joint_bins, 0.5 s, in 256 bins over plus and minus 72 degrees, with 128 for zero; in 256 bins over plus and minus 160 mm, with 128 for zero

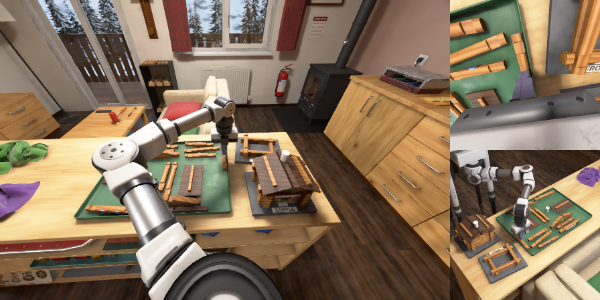R joints -48 99 88 96 81 91 -50, 769 -6 54, 0 0 -100, 3 -100 0, 0. Torso joints 531. Base. Camera 253 -1 529, 74 -1 -67, -2 -100 0

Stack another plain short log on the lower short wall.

127 126 130 130 130 126 127 0 128 128 128 128
